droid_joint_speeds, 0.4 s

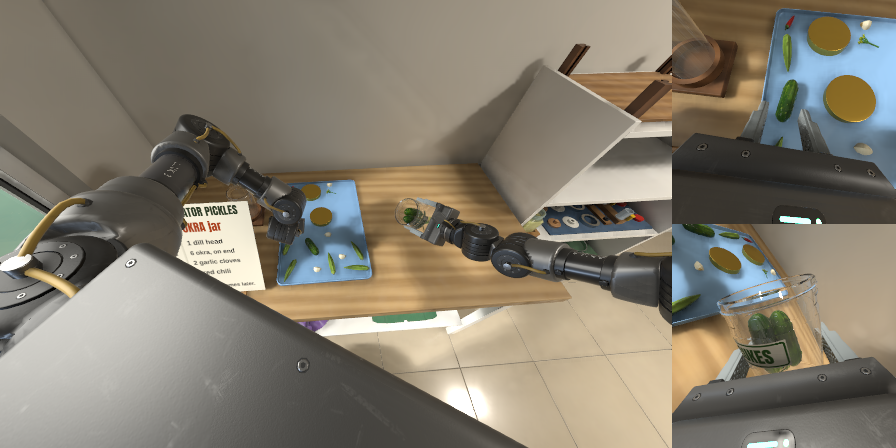R joints 79 22 -126 86 16 -9 -145, 635 1 161, 48 77 -42, 71 -5 71, 83. L joints 77 39 -126 111 -70 -66 15, 489 399 65, 56 40 -73, 45 -88 -14, 42. Torso joints 883. Base. Head 26 53. Camera 117 32 720, 54 26 -80, 43 -90 0

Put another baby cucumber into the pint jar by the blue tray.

[0.00, 0.00, 0.00, 0.00, 0.00, 0.00, 0.00, 0.36, -0.11, 0.05, -0.01, -0.23, 0.60, 0.00, -0.61, 0.62, 0.000, 0.000, 0.000, 0.000, 0.00, 0.00]
